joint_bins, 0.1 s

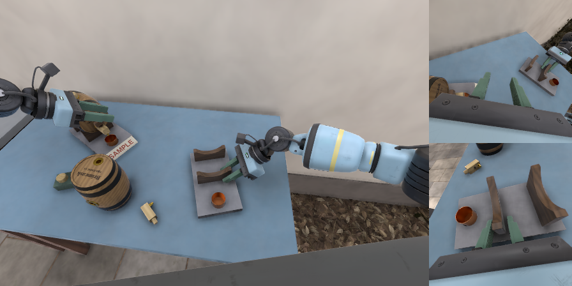R joints 82 40 -87 88 -69 45 -67, 487 -86 40, -4 72 -69, 100 6 0, 29. L joints 80 51 -53 84 -78 57 -40, 624 252 220, 39 -68 -62, -85 -53 4, 44. Torso joints 444. Base. Camera 168 -9 593, 63 -8 -77, -12 -99 0

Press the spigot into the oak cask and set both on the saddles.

130 132 129 132 129 130 129 68 128 128 128 128 128 128 128 101 128 128 128 128
